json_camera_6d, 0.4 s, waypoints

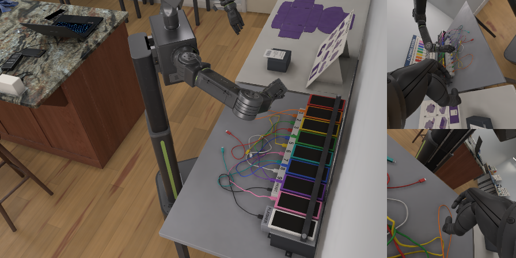R 312 -93 1795, 21 60 77, -80 -35 49, 12, tips 14 22 90, 14 57 91, 6 37 62, -8 34 55, -18 33 50. L 230 -497 1932, 45 61 65, -5 -71 70, 15, tips 14 -20 91, 14 -59 92, 6 -37 62, -8 -34 56, -17 -33 50. Base. Camera 1370, -11 -69 -71
{"right": {"position": [0.312, -0.093, 1.795], "rotation": [-0.567, 0.717, -0.406, -0.798, -0.355, 0.488], "gripper": 0.012, "thumb": [0.014, 0.022, 0.090], "index": [0.014, 0.057, 0.091], "middle": [0.006, 0.037, 0.062], "ring": [-0.008, 0.034, 0.055], "little": [-0.018, 0.033, 0.050]}, "left": {"position": [0.230, -0.497, 1.932], "rotation": [-0.892, 0.347, 0.291, -0.047, -0.711, 0.702], "gripper": 0.015, "thumb": [0.014, -0.020, 0.091], "index": [0.014, -0.059, 0.092], "middle": [0.006, -0.037, 0.062], "ring": [-0.008, -0.034, 0.056], "little": [-0.017, -0.033, 0.050]}, "base": [0.000, 0.000, 0.000]}

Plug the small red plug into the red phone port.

{"right": {"position": [0.225, -0.052, 1.819], "rotation": [0.141, 0.789, -0.598, -0.985, 0.171, -0.007], "gripper": 0.013, "thumb": [0.014, 0.021, 0.090], "index": [0.014, 0.058, 0.091], "middle": [0.006, 0.037, 0.062], "ring": [-0.008, 0.034, 0.056], "little": [-0.018, 0.033, 0.050]}, "left": {"position": [0.230, -0.498, 1.933], "rotation": [-0.891, 0.347, 0.291, -0.047, -0.710, 0.703], "gripper": 0.015, "thumb": [0.014, -0.020, 0.091], "index": [0.014, -0.059, 0.091], "middle": [0.006, -0.037, 0.062], "ring": [-0.008, -0.034, 0.055], "little": [-0.018, -0.033, 0.050]}, "base": [0.000, 0.000, 0.000]}
